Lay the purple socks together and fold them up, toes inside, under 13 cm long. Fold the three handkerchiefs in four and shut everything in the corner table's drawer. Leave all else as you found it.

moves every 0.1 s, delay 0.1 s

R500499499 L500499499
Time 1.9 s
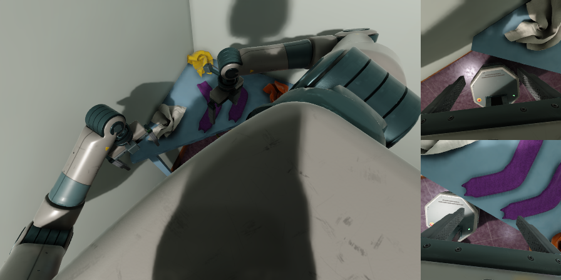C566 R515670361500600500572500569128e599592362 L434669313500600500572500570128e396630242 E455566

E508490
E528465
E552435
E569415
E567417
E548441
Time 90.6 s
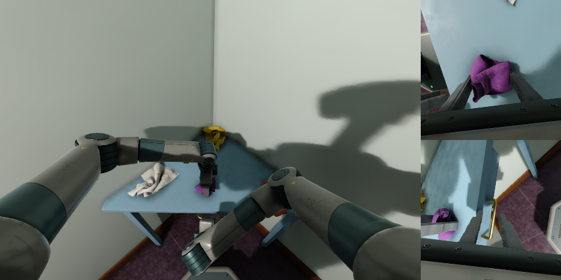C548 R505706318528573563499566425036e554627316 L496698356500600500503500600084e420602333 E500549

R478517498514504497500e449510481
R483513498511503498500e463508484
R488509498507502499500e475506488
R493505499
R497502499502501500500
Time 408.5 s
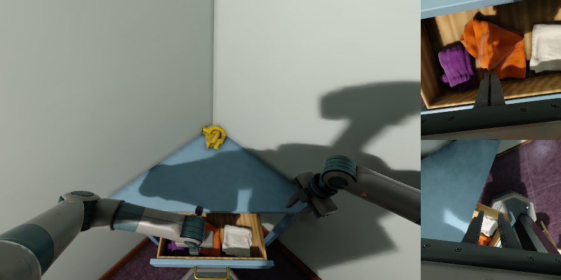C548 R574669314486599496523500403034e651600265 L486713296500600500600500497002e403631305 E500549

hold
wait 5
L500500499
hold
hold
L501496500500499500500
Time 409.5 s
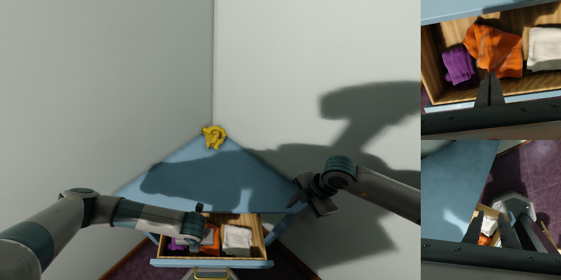C548 R574669314486599496523500403034e651600265 L486711296500600500600500497002e403630305 E500549

L502491502
L504482504500497499500
L505474507500496498500
L507466509500494498500
L509459511500493498500
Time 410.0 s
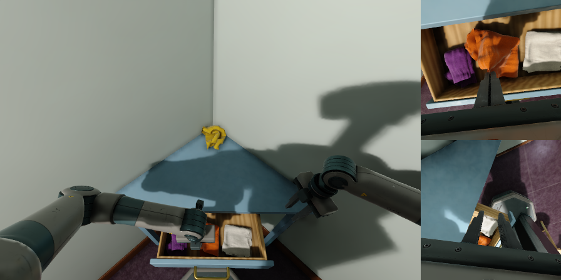C548 R574669314486599496523500403034e651600265 L488705298501600500600499501002e403628308 E500549

L511453513500492498500e504490513
L512449514500491497500
L512448516501490496500
L511448517501489496500
R498499501 L510451517501489496500
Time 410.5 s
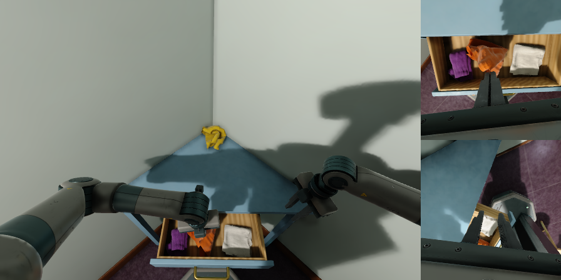C548 R574669314486599496523500403034e651600265 L493686304505600501599494513002e405624313 E500549

R497499502500501501500 L509454517501488497500
R495499506 L509458517500487496500
R493500509500502502500 L508461518500485496500
R490500512501502502500 L508463519500483494500
R487500515501503503500 L508465521501481494500e499482516
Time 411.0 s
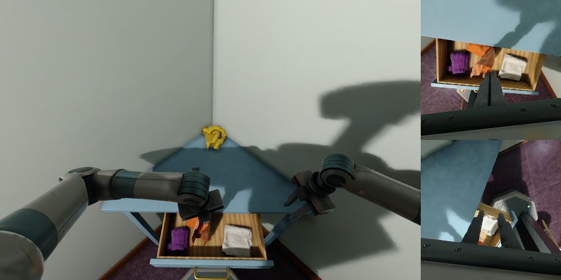C548 R572669316485599497522500402034e649601266 L496669311510599502594489531002e407620318 E500549

R484500518501504504500 L508466523501478493500e497481515
R483500521500504504503 L508466524501477492500
R482501524500504505500 L507467524500476492500
R481501526500504505500 L506468524501476492500
R480501527501505505500e484517514 L504470525501476492500
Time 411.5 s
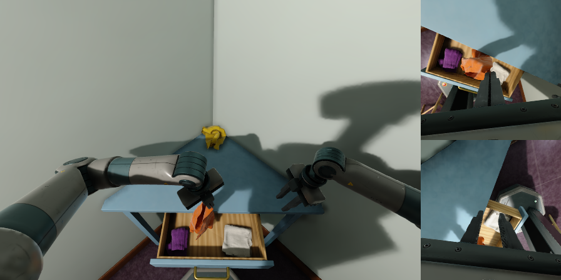C548 R566670325479598498516501401037e645606271 L500656320519598507579481558002e406614322 E500549

R479501527501505506500e483517514 L503470525502477492500
R479501528501505506500 L502471526502477492500e494490506
R479500528501505506500 L500471527503478492500e492481510
R479500528501505505500 L500470530503478492500e491480511
R480501527501505505500 L500469532503478491500
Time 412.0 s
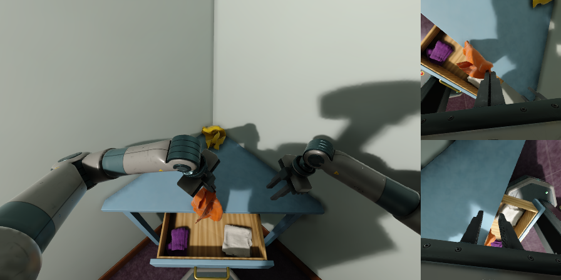C548 R559670336471596500510503401037e639612277 L501645331525595517556472578002e405610325 E500549

R480501526501505505500 L500469533503478491500
R481501524501505505500 L500470533504478491500
R483500522501504504500 L500471532505479491500
R484500520501504504503 L500473531505480492500
R487500517501503503500 L500476528505483493500
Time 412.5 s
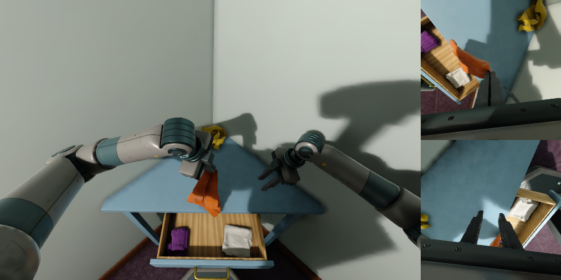C548 R552671346465594503503504400039e633616282 L502634344530591529527463589002e404607326 E500549

R488500515501503503500 L499479524504485494500
R491500511 L499484518503489495500
R494499507501501502500 L499489513502492496500
L499493507
R498499501
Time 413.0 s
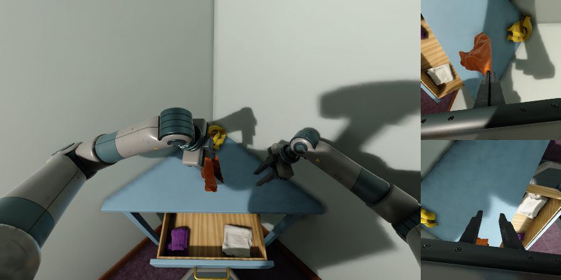C548 R549671350463593504501505400040e631617284 L502628351531588537511458590002e405606327 E500549

L499498500501499500500
hold
hold
hold
hold
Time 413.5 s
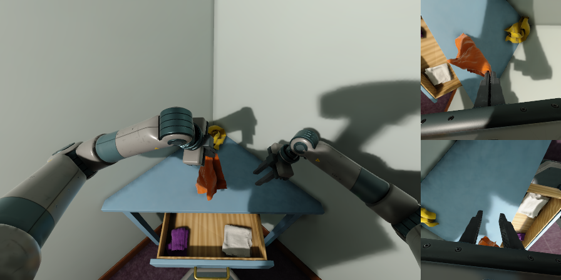C548 R549671350462592504501505400040e630617284 L502628352530588538511458590002e405605327 E500549

hold
hold
hold
L499498498
hold
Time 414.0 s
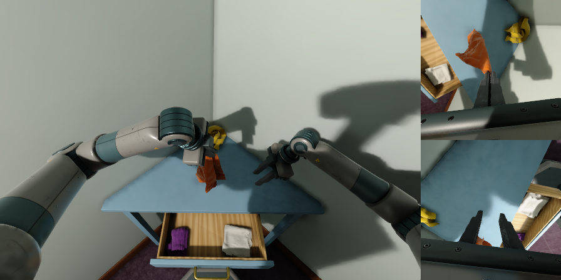C548 R549671350462592505501505400040e630618284 L502628352530588537511458590002e405605327 E500549

hold
L499499499
hold
hold
hold
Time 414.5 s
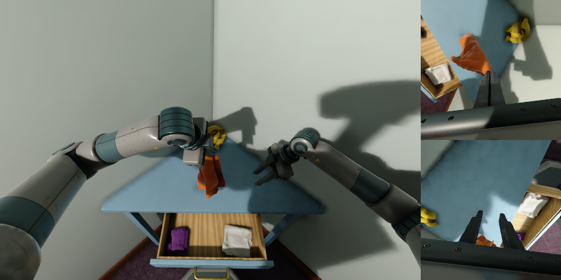C548 R549671350462592504501505400040e630617284 L502628352530588537511458590002e405605327 E500549

hold
hold
hold
hold
hold
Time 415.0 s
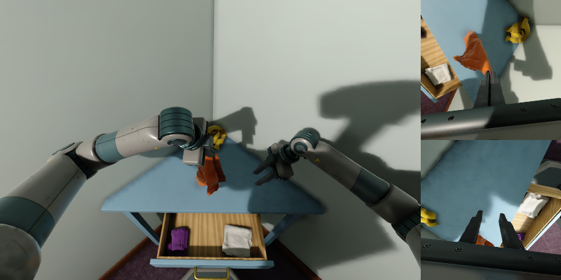C548 R549671350462592505501505400040e631617284 L502628352530588537511458590002e405605327 E500549

hold
hold
hold
hold
hold
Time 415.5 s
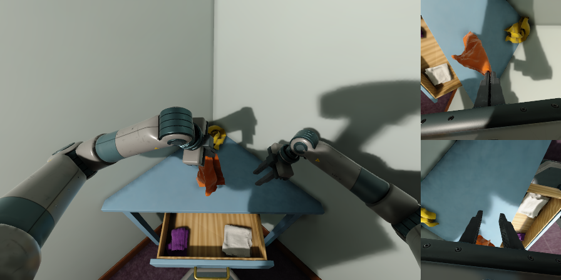C548 R549671350462592505501505400040e631617284 L502628352530588537511458590002e405605327 E500549

hold
hold
hold
hold
hold
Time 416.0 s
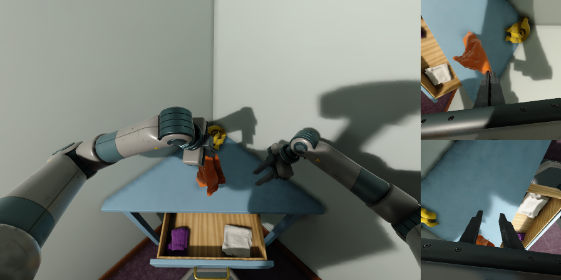C548 R549671350462592505501505400040e631617284 L502628352530588537511458590002e405605327 E500549

hold
hold
hold
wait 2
R495498499500500501500
R491498498500501503500
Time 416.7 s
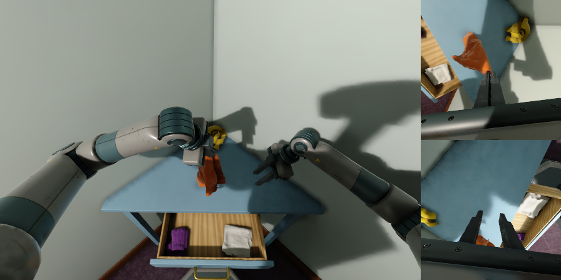C548 R549671350462592504501505400040e630618284 L502628352530588537511458590002e405605327 E500549

R483497498499501507500
R476497498499501510503
R469496498498501514500
R465496498498501516500
R462496497498501517500
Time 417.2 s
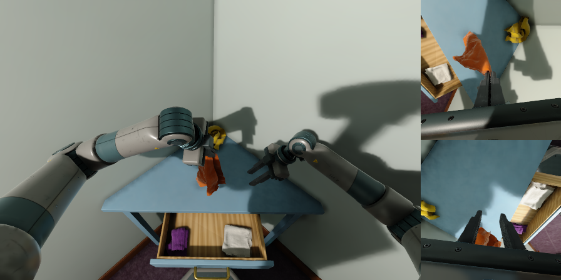C548 R540670350450587503499503400043e628621283 L502628352530588537511458590002e405605327 E500549

R461495497498501518500
R463495497498501517500
R467496497498501515500
R473496498499501512500
R481497498499501509500
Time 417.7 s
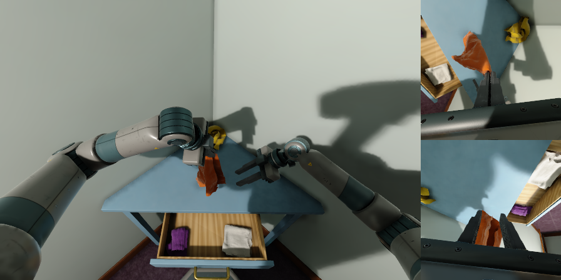C548 R527669350433574502497500400043e623627281 L502628352530588537511458590002e405605327 E500549

R488498498
hold
R497498499
hold
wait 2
R499500499501501504500
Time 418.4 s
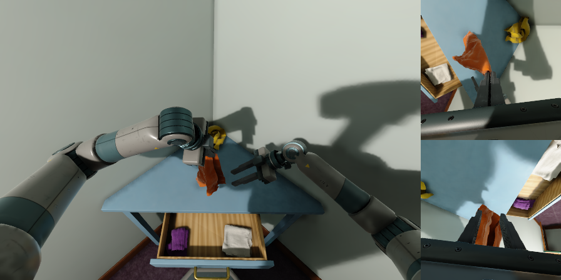C548 R524669349429571502497500400043e622628280 L502628352530588537511458590002e405605327 E500549

R498501498501503508500
R497503497501505514500e498514475
R496504497501507518496
R495505496502508521500
R495506497502508522497
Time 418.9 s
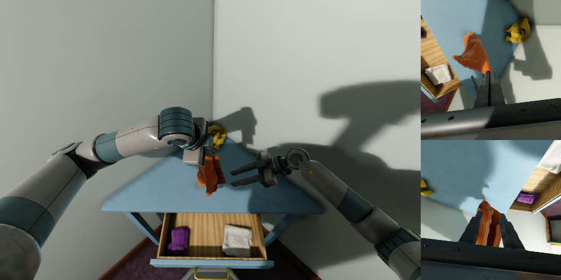C548 R522670349417555509490500401037e621633271 L502628352530588537511458590002e405605328 E500549

R495506497503508522500
R494506497503508521500
R493506498503507517500
R492506498502506513496
R490505499
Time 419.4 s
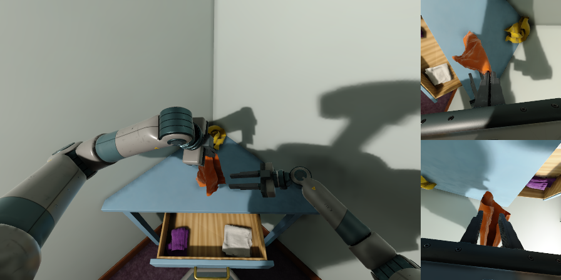C548 R520673348408534518481500402034e616641258 L502628352530588537511458590002e405605328 E500549

R488505500
R485505501
R484505502
R483505502
R484504501
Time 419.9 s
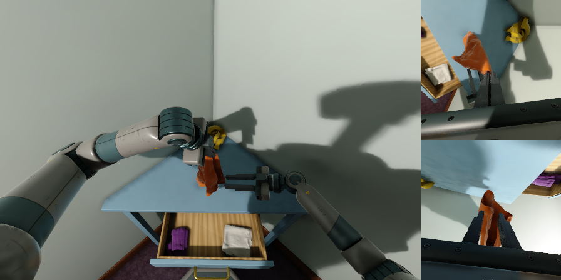C548 R515675349407531519480500402034e611643258 L502628352530588537511458590002e405605328 E500549

R487503501
R490501501
hold
R496500500
hold
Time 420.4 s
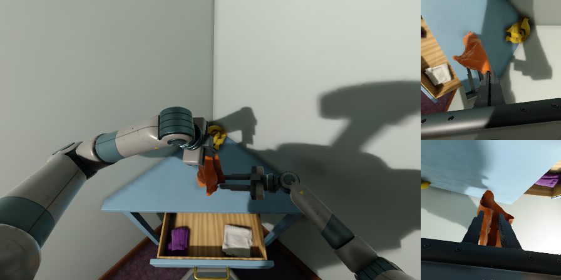C548 R512676350407531519480500402034e609644259 L502628352530588537511458590002e405605328 E500549

hold
hold
R500499499501500500490
hold
hold
R499499499500500500500
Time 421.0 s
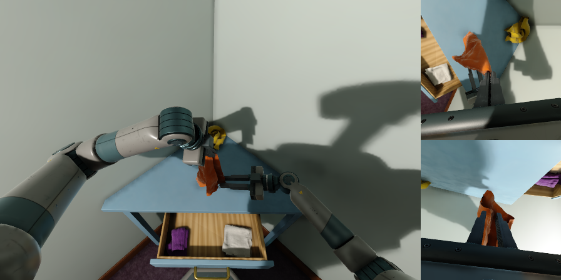C548 R511676350407531519480500402024e609645259 L502628352530588537511458590002e405605328 E500549

hold
R499499499500500500485
hold
R500499499
hold
R500499499500500500492
hold
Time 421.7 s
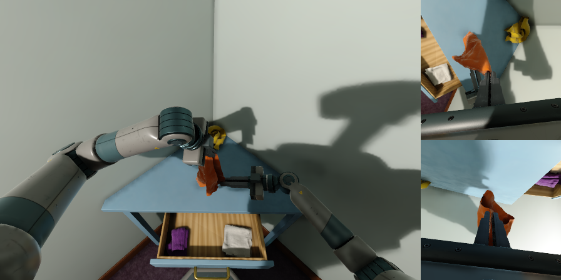C548 R511676350407531519480500402001e609645259 L502628352530588537511458590002e405605328 E500549

hold
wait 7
Le503507497
Le508516493
Le514526488
Le518531485
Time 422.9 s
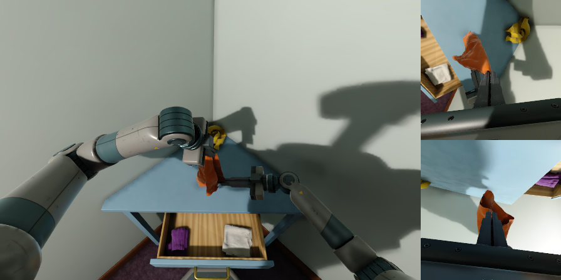C548 R511676350407531519480500402001e609645259 L502628352530588537511458590002e407609326 E500549

Le518528486
hold
hold
hold
hold
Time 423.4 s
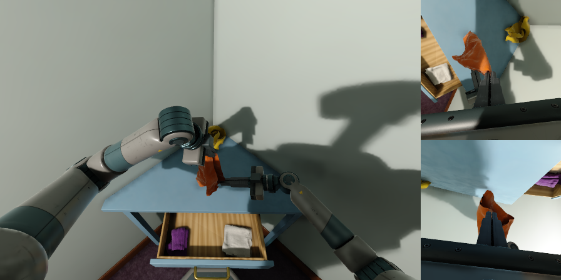C548 R511676350407531519480500402001e609645259 L502628352530588537511458590002e412616323 E500549

R501497499500500498500 L497500498
R504494499500500495500 L494500498e489494501
R508488499501499491500 L489501499499500500500e481490501
R512484500502498487500 L484501499e474485501
R515479500502498484500 L480501500498500499500e468482500
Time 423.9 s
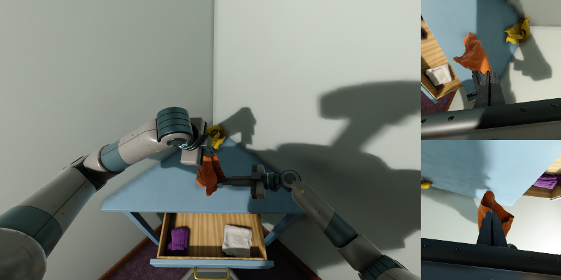C548 R513673350409538519480502402001e613642261 L499628352530588537511458590002e407614323 E500549

R517475500502497481500 L477502499497500499500e463480498
R518472500503498479500 L475503499497500499500e464483495
R518471501503498477500 L475503499497501499500
R516471501503498477500 L476503499497501499500
R514471501503499478500 L478503499
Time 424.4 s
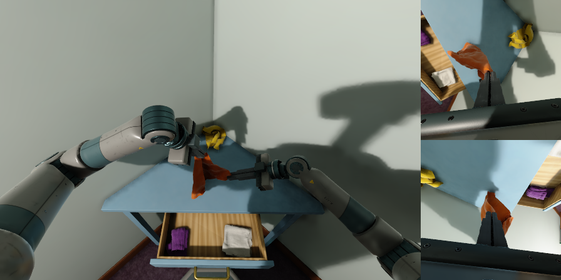C548 R520663350423561518485510402001e623631270 L490629352531589534511461592002e394608321 E500549

R511472501504499479500 L481504499498500500500
R508472501504500480500 L483504500498500500500
R506470502504500479500 L485504500497500500500
R505468502504500478500 L485505501
R505466502505500478500 L485506501497500500500
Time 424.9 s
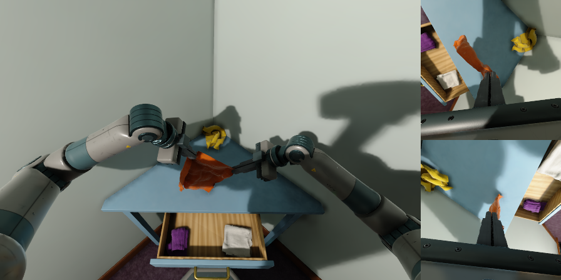C548 R524652351442579521489518402001e624624284 L484631352532590531511464593002e387607317 E500549

R505466502505500478500 L485506501497500499500
R504467502506501478500 L486506501497500499500
R504468502505501479500 L487506501
R503471501505501482500 L489505500498500500500
R503474501504501484500e480479538 L491504501
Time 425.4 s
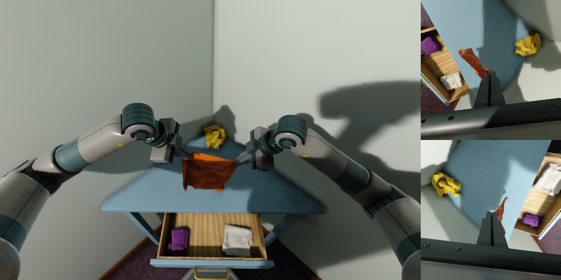C548 R525640352467590527495527404001e617617302 L479634353533590527511468594002e382607313 E500549

R502480500504501488500e487478531 L493503500498500500500
R503486501503501491500e493479524 L495502500
R502492500e497485515
hold
hold
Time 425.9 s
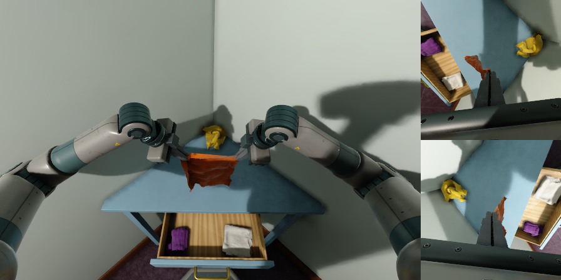C548 R526635352478593531497531405001e614610311 L477635353533591526511469595002e381607312 E500549

hold
hold
hold
hold
hold
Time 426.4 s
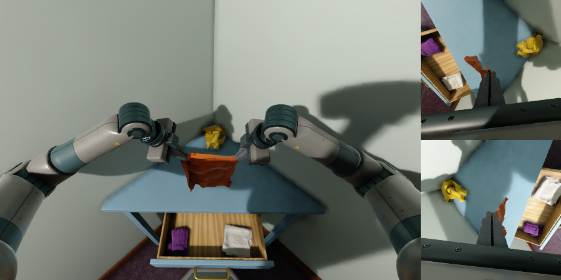C548 R526635352478593531498531405001e614610311 L477635354533591526511469595002e381607312 E500549

hold
hold
hold
hold
hold
hold
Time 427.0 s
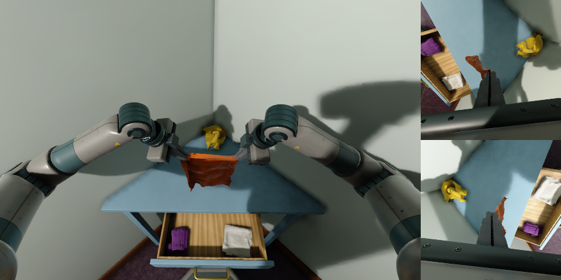C548 R526635352478593531498531405001e614610311 L477635354533591526511469595002e381607312 E500549

hold
hold
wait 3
Le503504499
Le509514496
Le517525493
